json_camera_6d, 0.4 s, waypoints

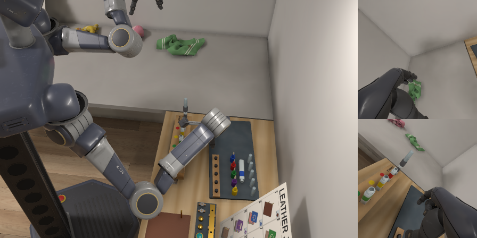R 124 62 1245, 8 66 74, 11 -75 65, 42, tips 16 8 124, 15 87 126, 6 44 69, -10 41 62, -22 40 56. L -126 -423 1325, 0 69 72, -91 29 -28, 96, tips 15 12 123, 21 -106 124, 4 -106 125, -13 -107 122, -28 -104 102. Base. Camera 1041, 0 -69 -72
{"right": {"position": [0.124, 0.062, 1.245], "rotation": [-0.990, -0.030, 0.139, 0.114, -0.747, 0.654], "gripper": 0.042, "thumb": [0.016, 0.008, 0.124], "index": [0.015, 0.087, 0.126], "middle": [0.006, 0.044, 0.069], "ring": [-0.010, 0.041, 0.062], "little": [-0.022, 0.040, 0.056]}, "left": {"position": [-0.126, -0.423, 1.325], "rotation": [0.404, 0.659, -0.635, -0.915, 0.290, -0.281], "gripper": 0.096, "thumb": [0.015, 0.012, 0.123], "index": [0.021, -0.106, 0.124], "middle": [0.004, -0.106, 0.125], "ring": [-0.013, -0.107, 0.122], "little": [-0.028, -0.104, 0.102]}, "base": [0.000, 0.000, 0.000]}

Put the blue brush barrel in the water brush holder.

{"right": {"position": [0.226, 0.153, 1.212], "rotation": [-0.984, 0.014, 0.176, 0.113, -0.719, 0.685], "gripper": 0.072, "thumb": [0.016, -0.012, 0.123], "index": [0.016, 0.106, 0.123], "middle": [0.006, 0.044, 0.074], "ring": [-0.010, 0.041, 0.066], "little": [-0.021, 0.040, 0.059]}, "left": {"position": [-0.125, -0.423, 1.325], "rotation": [0.404, 0.659, -0.635, -0.915, 0.289, -0.282], "gripper": 0.096, "thumb": [0.015, 0.012, 0.123], "index": [0.021, -0.106, 0.124], "middle": [0.004, -0.106, 0.125], "ring": [-0.013, -0.107, 0.122], "little": [-0.028, -0.104, 0.102]}, "base": [0.000, 0.000, 0.000]}
